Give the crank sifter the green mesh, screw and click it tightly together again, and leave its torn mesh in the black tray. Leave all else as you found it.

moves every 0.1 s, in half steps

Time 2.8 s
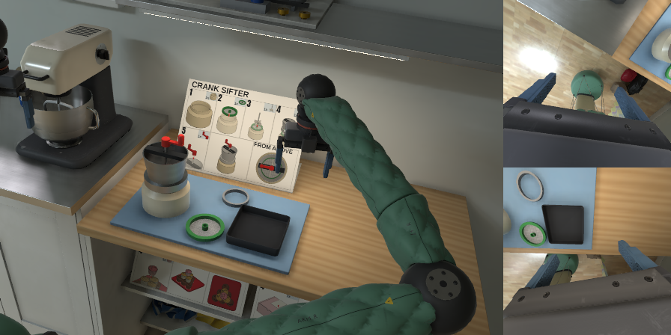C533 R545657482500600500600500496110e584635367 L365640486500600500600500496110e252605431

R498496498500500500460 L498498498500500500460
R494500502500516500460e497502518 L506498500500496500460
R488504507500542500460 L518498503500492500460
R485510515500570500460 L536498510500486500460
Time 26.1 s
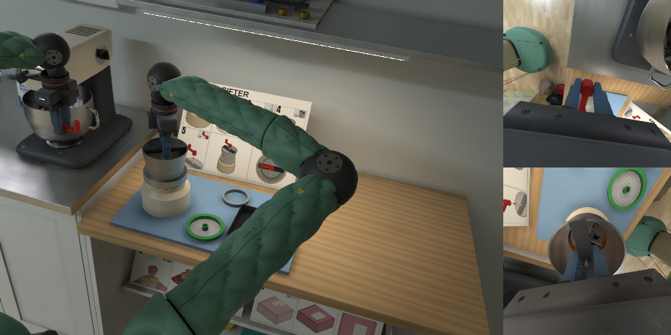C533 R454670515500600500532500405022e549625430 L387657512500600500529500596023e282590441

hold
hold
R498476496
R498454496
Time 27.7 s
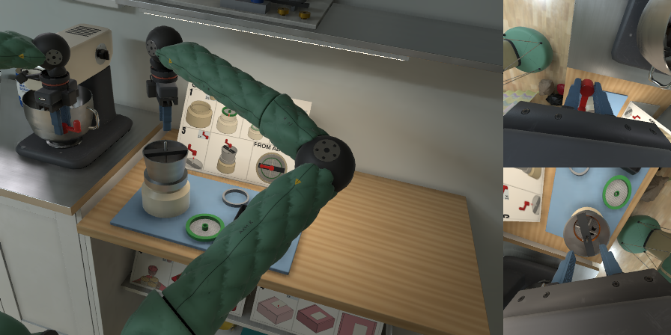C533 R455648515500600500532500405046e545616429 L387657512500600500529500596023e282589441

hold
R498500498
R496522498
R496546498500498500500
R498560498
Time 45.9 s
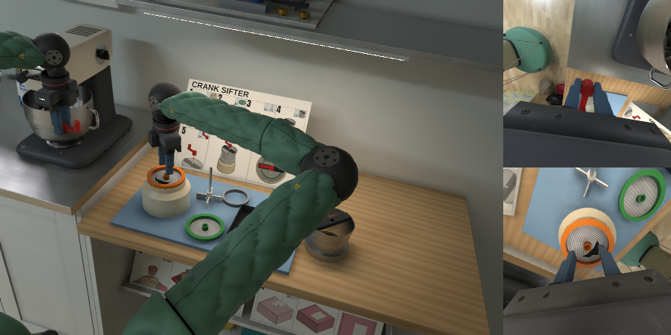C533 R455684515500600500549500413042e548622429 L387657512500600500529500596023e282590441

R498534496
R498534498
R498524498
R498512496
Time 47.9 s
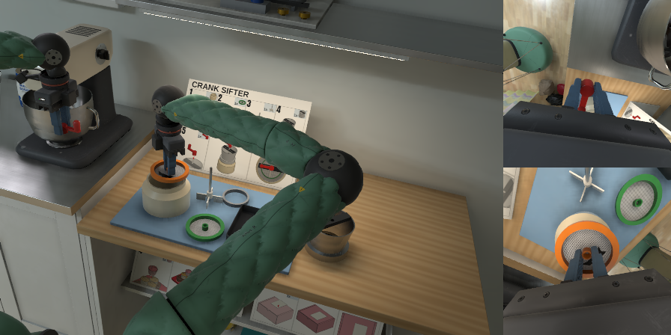C533 R459684513500600500549500413017e551623427 L387657512500600500529500596023e282589441

R584488464e552520450
R598494460e557524441
R600496457e559530437
R600496458e555534437
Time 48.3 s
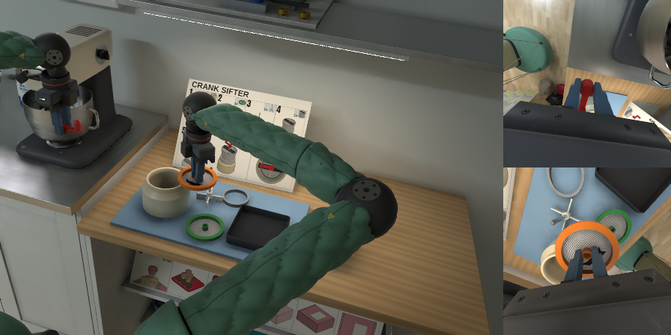C533 R481684504499600500549501413017e564628412 L387657512500600500529500596023e282589441

R598496458e551534436
R598496460e547534436
R600496458e545536434
R602498457e543540432
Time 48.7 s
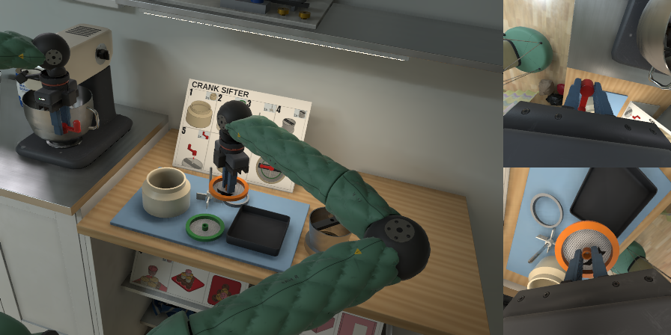C533 R503684495499600500549501413017e576636395 L387657512500600500529500596023e282590441

R596498460e537542438
R590498462e532540443
R569514471e522532459
R543534482
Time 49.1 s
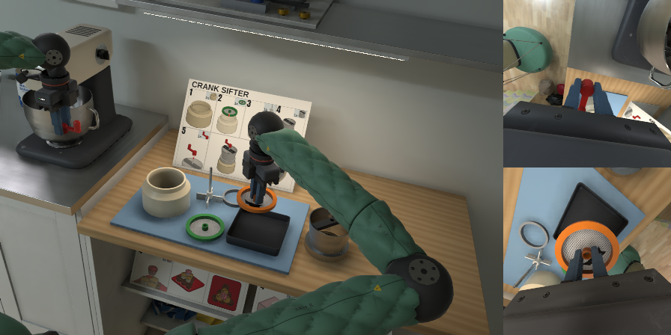C533 R520686488499600500549501413017e584644380 L387657512500600500529500596023e282590441

R520560491
R504578496
R498566498
R498542498
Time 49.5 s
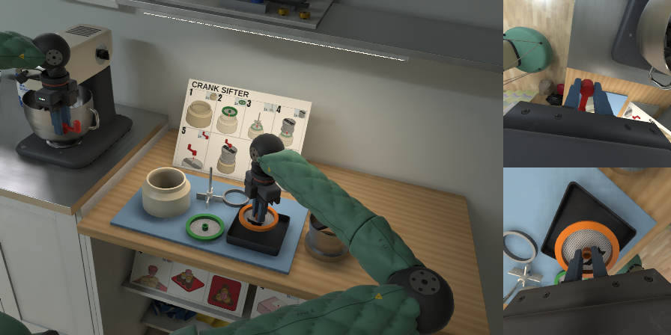C533 R522701488500600500549500413017e585650378 L387657513500600500529500596023e282590441

R498514498
R498500496
hold
hold
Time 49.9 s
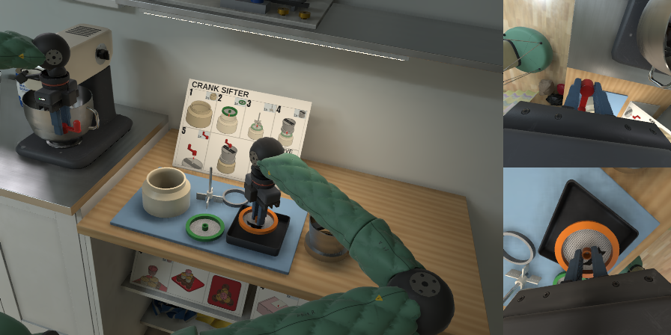C533 R522703488500600500549500413017e586651378 L387657512500600500529500596023e282590441

R504512504e495492512
R508530508
R506538504
R502538500
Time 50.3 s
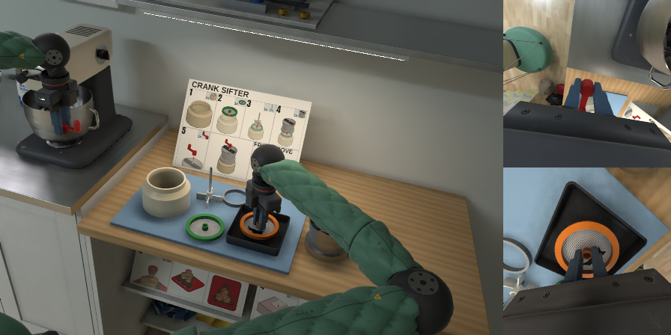C533 R524710489500600500549500413017e586652378 L387657512500600500529500596023e282590441

R498526498
R498516498
hold
R498498498
hold
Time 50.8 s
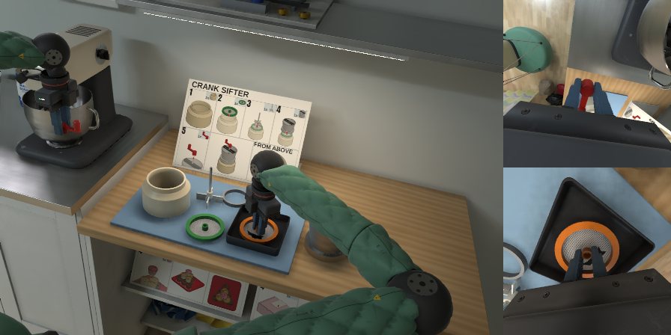C533 R524713489500600500549500413017e586653379 L387657512500600500529500596023e282590441

hold
R498498498500500500525
hold
hold
hold
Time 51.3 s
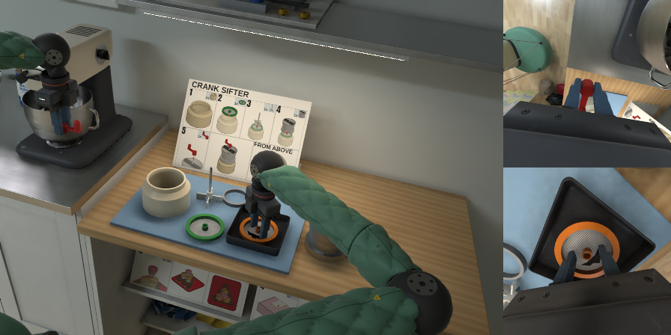C533 R524713489500600500549500413042e586653379 L387657512500600500529500596023e282590441

R498482498
R498458498
R488446497
R472450497
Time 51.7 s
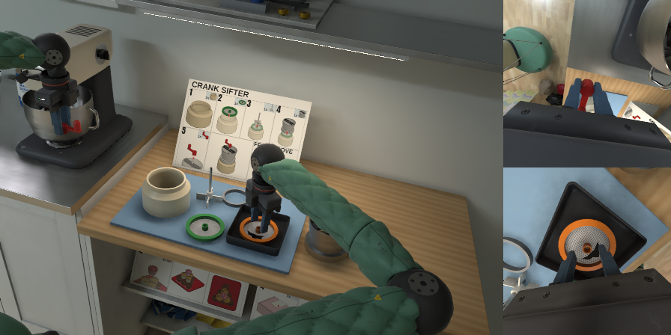C533 R523707489500600500549500413042e586652379 L387657512500600500529500596023e282590441

R446464496e485470533
R418482498e478464549
R398492496e471466563
R392498497e467470570
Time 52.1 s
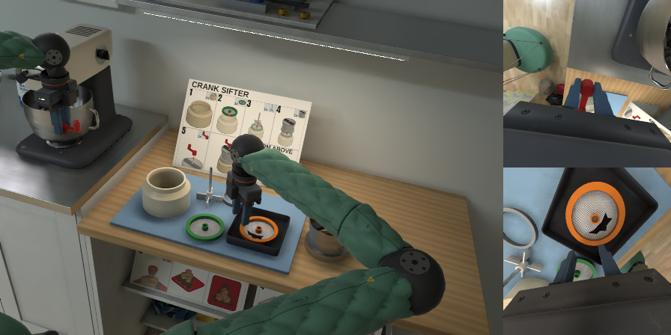C533 R507702489500600500549500413042e582645387 L387657512500600500529500596023e282590441

R394498497e465470570
R404498496e465472566
R426502495e470480553
R456510496
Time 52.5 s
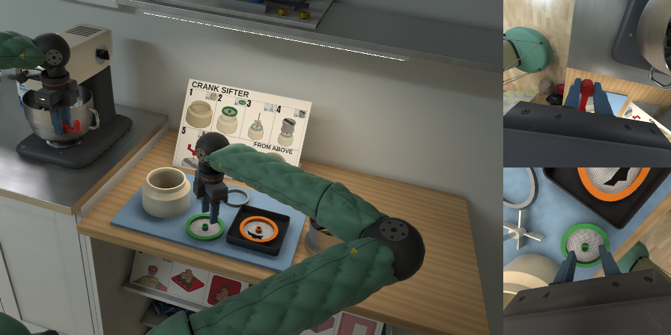C533 R487703489500600500549500413042e575639399 L387657512500600500529500596023e282590441

R480512497
R492508498
hold
R498498498
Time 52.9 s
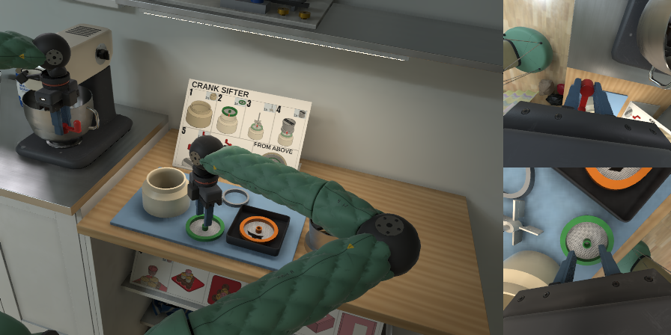C533 R485705489500600500549500413042e575639401 L387657512500600500529500596023e282590441

hold
hold
hold
R502508498
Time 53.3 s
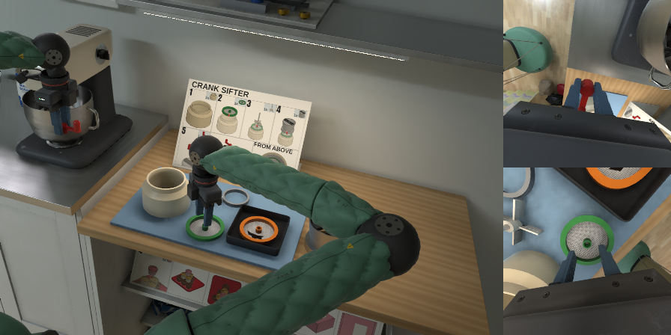C533 R484706489500600500549500413042e575639401 L387657512500600500529500596023e282590441

R504522500
R504528500
R502528500
R500520500
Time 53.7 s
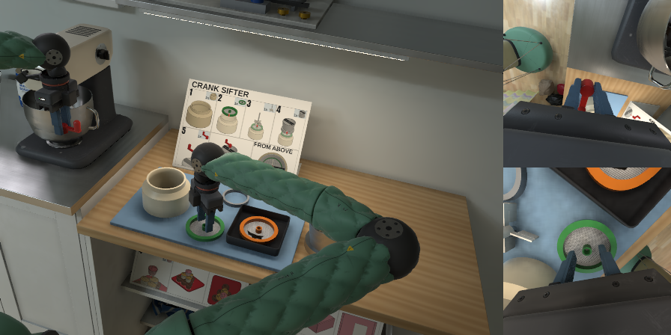C533 R486712489500600500549500413042e575642401 L387657512500600500529500596023e282590441

R498512498
R498506498
R498500498
hold
